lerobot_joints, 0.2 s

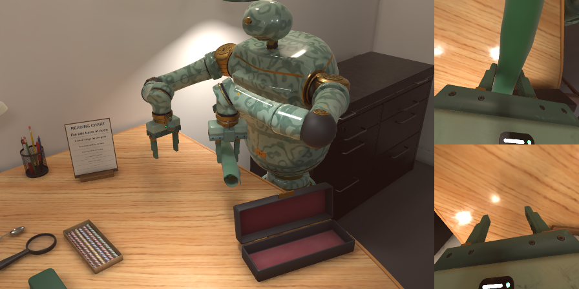R joints 77 38 -63 115 126 -136 31, 464 -162 862, 0 0 -100, 100 0 0, 72. L joints 108 37 -86 124 134 -114 2, 417 121 938, 1 -1 -100, -85 53 -2, 41. Torso joints 222. Base. Camera 1132 997 1584, -54 -70 -47, -78 62 -3
{"right_j1.pos": 76.6, "right_j2.pos": 38.1, "right_j3.pos": -63.1, "right_j4.pos": 115.3, "right_j5.pos": 125.8, "right_j6.pos": -136.1, "right_j7.pos": 31.2, "right_grip.pos": 66, "left_j1.pos": 108.3, "left_j2.pos": 37.5, "left_j3.pos": -86.1, "left_j4.pos": 123.7, "left_j5.pos": 133.9, "left_j6.pos": -113.8, "left_j7.pos": 2.1, "left_grip.pos": 37, "t1.pos": 222.5, "forward.pos": 0.0, "left.pos": 0.0, "turn_left.pos": 0.0}

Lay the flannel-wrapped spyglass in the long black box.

{"right_j1.pos": 76.6, "right_j2.pos": 38.1, "right_j3.pos": -63.2, "right_j4.pos": 115.4, "right_j5.pos": 125.8, "right_j6.pos": -136.2, "right_j7.pos": 31.2, "right_grip.pos": 66, "left_j1.pos": 109.5, "left_j2.pos": 47.2, "left_j3.pos": -83.3, "left_j4.pos": 131.6, "left_j5.pos": 139.5, "left_j6.pos": -117.3, "left_j7.pos": -8.8, "left_grip.pos": 18, "t1.pos": 222.6, "forward.pos": 0.0, "left.pos": -0.1, "turn_left.pos": 0.0}
